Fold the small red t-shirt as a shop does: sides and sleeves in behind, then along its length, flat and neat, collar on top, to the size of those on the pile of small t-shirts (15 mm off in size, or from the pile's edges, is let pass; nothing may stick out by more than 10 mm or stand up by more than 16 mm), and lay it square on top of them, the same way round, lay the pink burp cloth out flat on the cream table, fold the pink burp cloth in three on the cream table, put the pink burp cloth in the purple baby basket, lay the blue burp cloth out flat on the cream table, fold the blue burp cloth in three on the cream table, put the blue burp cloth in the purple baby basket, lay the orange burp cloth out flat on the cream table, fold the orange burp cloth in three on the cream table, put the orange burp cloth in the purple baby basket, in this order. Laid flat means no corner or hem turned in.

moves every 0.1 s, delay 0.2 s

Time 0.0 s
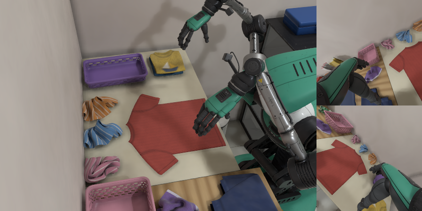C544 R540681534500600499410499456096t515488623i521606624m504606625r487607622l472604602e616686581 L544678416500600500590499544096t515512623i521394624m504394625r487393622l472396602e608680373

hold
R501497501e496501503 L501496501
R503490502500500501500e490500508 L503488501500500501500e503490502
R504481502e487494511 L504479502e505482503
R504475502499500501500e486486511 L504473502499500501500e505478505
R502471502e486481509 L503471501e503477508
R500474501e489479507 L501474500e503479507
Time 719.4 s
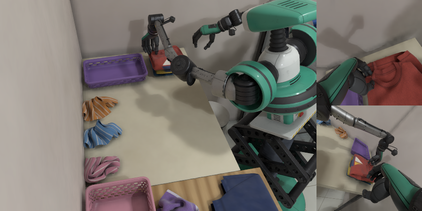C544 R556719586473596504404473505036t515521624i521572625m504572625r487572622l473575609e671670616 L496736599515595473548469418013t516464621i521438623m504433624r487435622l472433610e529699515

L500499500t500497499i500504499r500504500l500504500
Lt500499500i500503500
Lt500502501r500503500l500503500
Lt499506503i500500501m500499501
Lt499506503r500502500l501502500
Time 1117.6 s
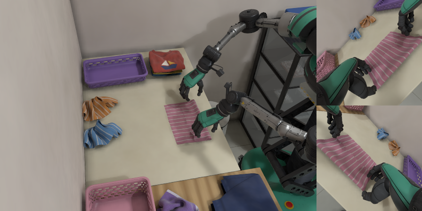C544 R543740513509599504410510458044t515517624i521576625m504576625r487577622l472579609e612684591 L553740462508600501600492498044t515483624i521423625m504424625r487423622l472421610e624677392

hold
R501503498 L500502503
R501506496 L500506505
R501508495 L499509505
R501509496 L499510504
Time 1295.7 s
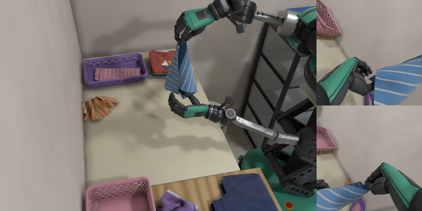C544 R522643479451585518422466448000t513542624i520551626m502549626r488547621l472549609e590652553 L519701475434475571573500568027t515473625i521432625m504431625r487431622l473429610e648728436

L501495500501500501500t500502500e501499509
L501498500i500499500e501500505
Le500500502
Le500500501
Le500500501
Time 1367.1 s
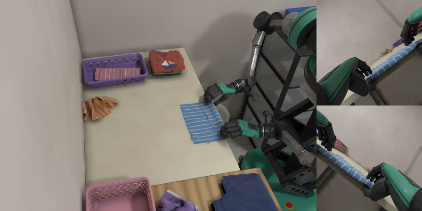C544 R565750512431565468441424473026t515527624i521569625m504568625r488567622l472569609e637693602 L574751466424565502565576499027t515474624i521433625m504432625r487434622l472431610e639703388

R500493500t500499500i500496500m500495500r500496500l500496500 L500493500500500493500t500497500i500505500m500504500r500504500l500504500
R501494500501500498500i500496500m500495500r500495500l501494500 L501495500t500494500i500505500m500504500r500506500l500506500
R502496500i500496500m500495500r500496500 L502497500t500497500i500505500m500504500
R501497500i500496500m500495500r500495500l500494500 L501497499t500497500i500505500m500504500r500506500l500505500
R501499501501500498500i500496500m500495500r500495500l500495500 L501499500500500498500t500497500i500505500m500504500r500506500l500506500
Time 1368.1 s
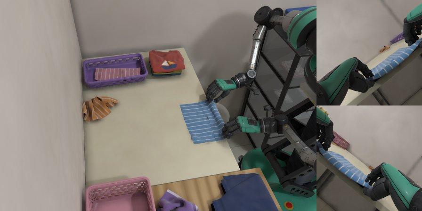C544 R565747512438573472433432469011t515528625i521556625m504552626r487552622l472553610e637687604 L575747466432573502573568499004t516464624i521447626m504444625r487449622l472448610e639700385

Ri500495500 Lt500494500m500505500l500501500
Rt500505499 Lt500497499m500506499
Rt500514497i500495498m500497498 Lt500494498m500502499
Rt501521494i499492497m500495497 Lt501485495i499508497m500504498
Rt502523492i499490495m501494496 Lt502476492i498512495m500505497
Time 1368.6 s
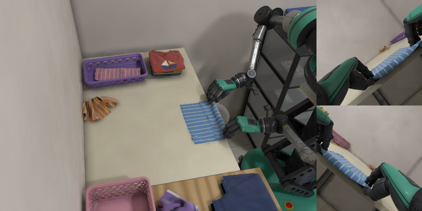C544 R565747512439574472433432469004t515528624i521549625m504547626r487547622l472549610e637687604 L575747466432573502573568499000t515464626i522449626m504448626r487453622l473452609e639700385

Rt502523492i499489495 Lt502471489i498515494m501507496
Ri498488495
Rm500492496
hold
Rt502522492i502486494
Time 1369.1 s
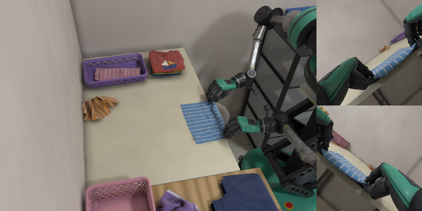C544 R565747512439574472433432469000t516534624i521549625m505548626r487547622l472549610e637687604 L575747466432573502573568499000t516461625i523448626m505450625r487453622l472451609e639700385

R500499500 L500499500500500499500
R498496500501500497500 L499496500500500496500
R496493499503500493500 L498493500500500493500
R495491499503500491500 L497491499500501491500
R495492499503500490500 L497491499500501490500
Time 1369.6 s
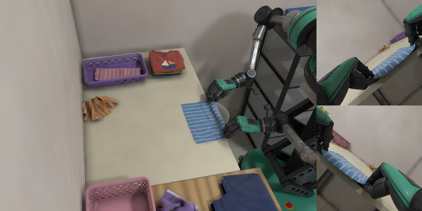C544 R565746512440575472432434469000t515535624i517550625m503548626r487547622l472549610e637687604 L574746466434575502575566499000t516461625i524449626m505450625r487453622l472451609e638699385

R494491499504500490500 L495491499500500490500e495486496
R494491499504499490500 L495491499500500489500
R494491499503499489500 L494490499500501488500
R493492499503500488500 L493490499501501488500
R491491498504500487500 L491490498501501487500
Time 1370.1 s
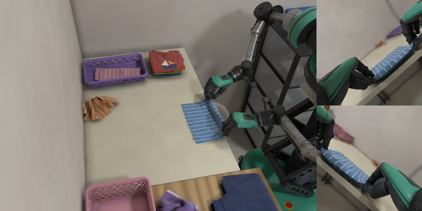C544 R562742511454586477422449464000t515535624i517550625m503548626r487547622l472549610e635682605 L573742466448586503586552499000t516461625i524449626m505450625r487453622l472451609e637693382

R490490498504499486500 L490491497501501486500
R489491498503499485500e485495494 L489491497502501485500m500506497
R488492498503500484500 L488491498502500484500
R487493498504500483500 L486492497502500483500e491482503
R487494497504499482500 L485493497503501483500e491483504
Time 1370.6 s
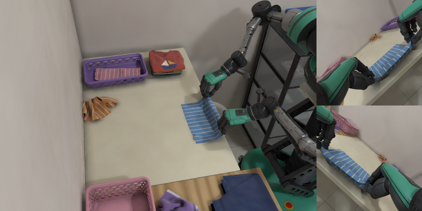C544 R558738511476596483413471460000t515535624i517550625m503547626r487547622l472549610e630680603 L569738465471596506596529498000t516461625i524449626m505450625r487453622l472451609e634686381

R486495496503499483500 L484494497503501483500e491486505
R485496496503500483500 L484496497502500483500e489490508
R484497496503500483500 L484497497502500484500e489492511
R485499497503500483500 L484499497503500484500e489494512
R485500497503501485500 L484501496503499485500m500506497
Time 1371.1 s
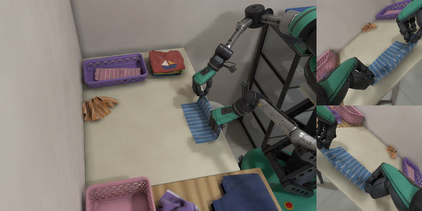C544 R551735509505599491409501458000t515535624i517550625m503547626r487547622l472549610e619681596 L562735463502599510600499498000t516461625i524449626m505450625r487453622l472451609e629678384

R485503497503501486500 L484503496502499485500
R485504497503501486500 L484503497502499486500
R486505497503500486500 L485504497502499487500
R487506497503500488500 L487506497502499488500
R488507497503501489500 L488507498502499489500
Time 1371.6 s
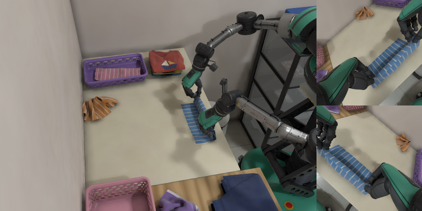C544 R544736508533594497413529460000t515535624i517550625m503547625r487547622l472549610e607684584 L554736462529594516596471498000t516461625i524449626m504450625r487453622l472451609e623677392

R490508498503501490500 L489508498501500490500
R491509498502501490500 L490509498501500490500
R492509499502501492500 L492508498501499491500
R494508499503500493500 L493508499500499492500
R495508499503500494500 L494507499500500494500
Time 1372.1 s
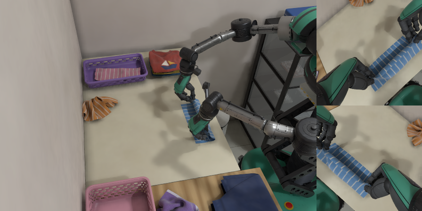C544 R538740507552585502421549463000t515535624i517550625m503547625r487547622l472549610e598685570 L549740460548585519587451498000t515461625i524449626m504450625r487453622l472451609e618679403

R495507498502500495500 L495507499500500495500
R496507498502500495500 L496507499499500495500
R497507499502500495500 L496507499499500495500
R498507499502500495500 L497507499499500495500
R498506499502500496500 L498506500500500496500
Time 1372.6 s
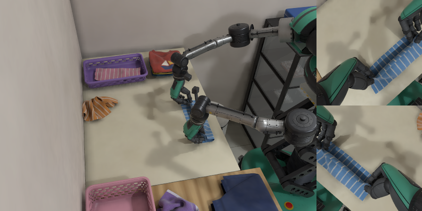C544 R536744506562579505427559466000t515535624i517550625m503547625r487547622l472549610e594686559 L546744460559579520580441498000t515461625i524450626m504450625r487453622l472451609e614680414

R499504499 L499503500500500498500
hold
hold
L500500500
hold
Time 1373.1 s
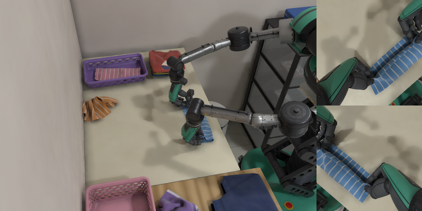C544 R535746506566575507431564468000t515535624i517549625m503547625r487547622l472549610e593686553 L545746460563575520577436498000t515461625i524450626m504450625r487453622l472451609e613681422

hold
L499499500
R499499499 L498499500
R497499499 L498499501
R497500498 L498500501
R497500498 L497500501
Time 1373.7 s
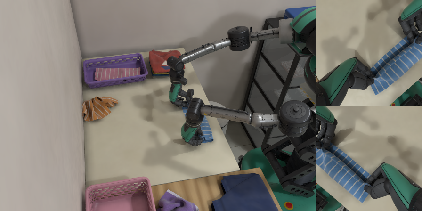C544 R535746506566575507430564468000t515535624i517549625m503547625r487547622l472549610e593686553 L545746460563575520577436498000t515461625i524450626m504450625r487453622l472451609e613680423

R497500498 L497499500
R498499499 L497499500
R498500499 L498499500
R499500499
hold
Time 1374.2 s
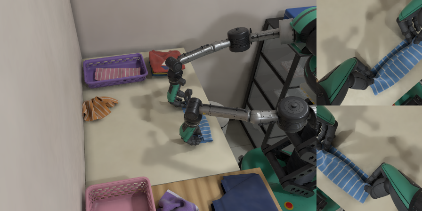C544 R533746505566575507430564468000t515535624i517550625m503547625r487547622l472549610e592685550 L543746460563575520577436498000t515461625i524450626m504450625r487453622l472451609e612680428

L500500500
hold
hold
hold
R501499500
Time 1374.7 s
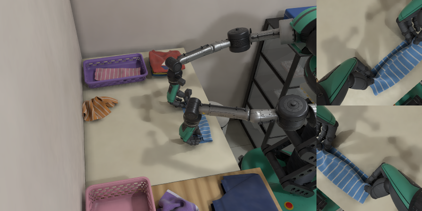C544 R532746505566575507430564468000t515535624i517550625m503547625r487547622l472549610e592685549 L543746460563575520577436498000t515461625i524450626m504450625r487453622l472451609e612680429

L502499500
R502499501 L503499500
R502499501 L503499500
R502499501 L503499500
hold
R500499500499500505500t502517494i503491496m501498498r500502500l500502500 L500500500500500505500t502480492i496510495m500503498r500497500l500497500
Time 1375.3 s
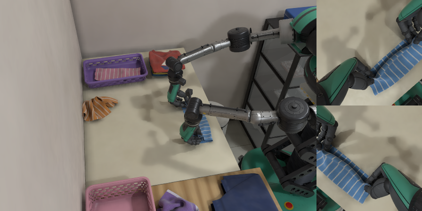C544 R533746505566575507430564468000t515535624i517550625m503547625r487547622l472549610e592685550 L544746460563575520577436498000t515461625i524450626m504450625r487453622l472451609e612680426

R499499500497499511500t501510498i503498499m501504499r500506500l500504499 L499500500499501511500t500489497i497504498m500500499r500495500l500496500
R499499500496499515500t500499500i502509500m500511500r500516502l500513500e510502533 L500499500499501515500t500502499i498493500m500492501r500491500l500491500e508499460
R499499500495499516500t499502501i501506500m501507500r500507500l500508500 L500499501499501516500t501500499i499499499m500496500r500495500l500495500
R498499500495500516500t499495501i501511499m501511500r500507499l500508500 L500499500499501516500t500506499i499493499m500492500r500493499l500493500
R499500500495500515500t499498500i501504500m500504500r500501499 L500500501499501516500t500503500i500497499m500497500r500497500l500497500
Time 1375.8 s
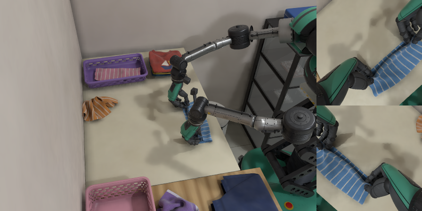C544 R533747505555583505423553465001t516537624i520553626m504553625r487554622l472554609e595686560 L543746460552583518585447498000t515460625i522446626m504448625r487448622l472447609e614681414

R498499499495499515500t500493500i500507500m500508500r500507500l500508500 L499500501500500516500t500507500i500493500m500493500r500492500l500493500
R498499499496499514500t500497500i500501500m500501500r500503500l500503500 L498500501500500515500t500504500i500497500m500497500r500495500
R498499499496500513500t500493500i500506500m500506500r500507500l500507500 L498499500499500513500t500508500i500493500m500493500r500491500l500492500
R498500499496500511500t500489500i500510500m500510500r500510500l500510500 L498500500499501511500t500512500i500489500m500489500r500490500l500490500
R499500499498500507500t500489500i500511500m500511500r500510500l500511500 Lt500512500i500488500m500488500r500490500l500489500
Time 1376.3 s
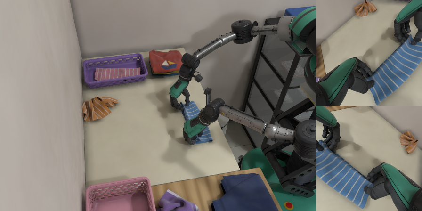C544 R531747504530595497413527460017t515531625i521563625m504563625r487563622l472565609e601688573 L541747460526595515597474498013t515467624i521439625m504439625r487439622l472437609e619681400

Rr500507500 L499500500500500502500r500492500l500491500
R499497499 L500497500
R499494500 L500494500
R499490500 L499490500
R500489500 L499489500
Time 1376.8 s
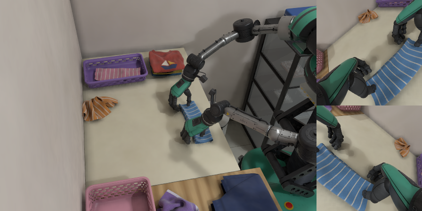C544 R530747503520598494410516459040t515520624i521574625m504574625r487574622l472577609e603689576 L540746460516598514599484498039t515480624i521426625m504426625r487426622l472424609e621681397

R499489500 L499489500
R499490500 L500490500e499492499
R499491500 L500491500
R500492499 L499492500
R500495499 L500495500
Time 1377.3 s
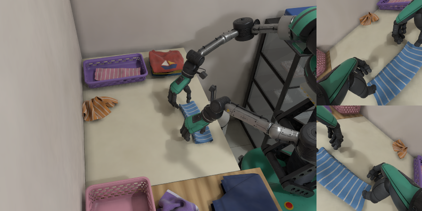C544 R529742504520598494410516459040t515519625i521575625m504574625r487575622l472577609e603687577 L540741460516598514599484498040t515480624i521426625m504426625r487425622l472423609e620678397

hold
hold
hold
L500499500
hold
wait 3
